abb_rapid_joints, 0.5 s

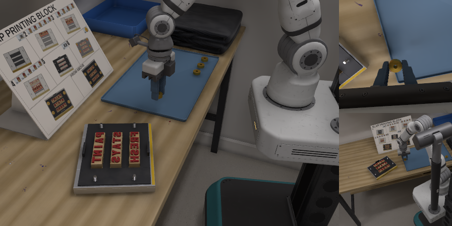R joints -13 20 123 -1 38 -143, 475 94 74, 0 -1 -100, -40 -92 1, 26. Torso joints 434. Camera 397 988 655, 4 -81 -59, -100 -8 5
MoveAbsJ [-13.1,19.7,122.7,-0.8,37.9,-142.5], vmax, fine, tool0;
g_MoveTo 26.4;
Set_torso [434.0];

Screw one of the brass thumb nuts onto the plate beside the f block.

MoveAbsJ [-23.1,29.5,108.0,0.3,42.4,-166.3], vmax, fine, tool0;
g_MoveTo 20.3;
